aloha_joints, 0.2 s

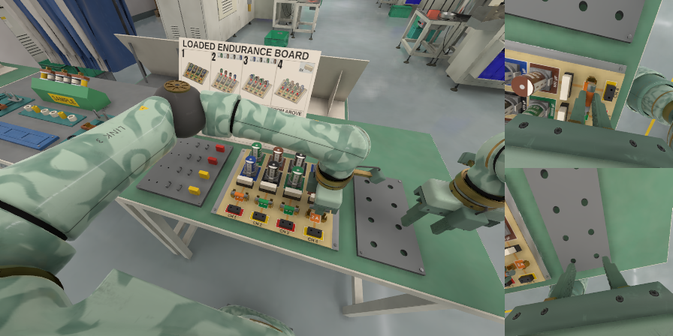R joints 81 62 -76 119 120 -114 94, 418 -285 103, 0 0 -100, 0 -100 0, 49. L joints 93 2 -98 89 113 -92 23, 420 -77 63, 0 -8 -100, -100 3 0, 13. Torso joints 323. Base. Head 17 50. Camera 146 22 495, 62 19 -76, 29 -96 0
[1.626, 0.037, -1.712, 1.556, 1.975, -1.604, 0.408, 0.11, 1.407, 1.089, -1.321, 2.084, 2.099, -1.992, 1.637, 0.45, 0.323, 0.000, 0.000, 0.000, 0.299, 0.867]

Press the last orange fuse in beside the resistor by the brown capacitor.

[1.594, 0.035, -1.719, 1.544, 1.934, -1.571, 0.420, 0.00, 1.407, 1.089, -1.321, 2.084, 2.099, -1.992, 1.636, 0.45, 0.323, 0.000, 0.000, 0.000, 0.298, 0.867]
